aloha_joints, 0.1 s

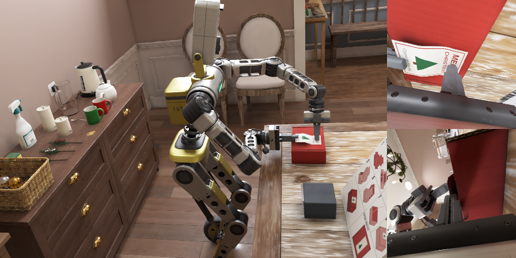R joints 40 9 -100 97 -51 -98 8, 428 29 84, 100 -4 0, 0 0 -100, 1. L joints 84 20 -97 71 101 -65 -44, 521 21 85, -1 -34 -94, 100 -4 0, 0. Torso joints 378. Base. Camera 396 -1500 996, -25 85 -47, 97 20 -15
[1.462, 0.344, -1.690, 1.246, 1.766, -1.132, -0.770, 0.00, 0.700, 0.149, -1.738, 1.686, -0.883, -1.712, 0.132, 0.01, 0.378, 0.000, 0.000, 0.000]

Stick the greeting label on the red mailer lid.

[1.456, 0.340, -1.693, 1.237, 1.765, -1.128, -0.775, 0.00, 0.702, 0.150, -1.735, 1.692, -0.880, -1.713, 0.126, 0.14, 0.378, 0.000, 0.000, 0.000]
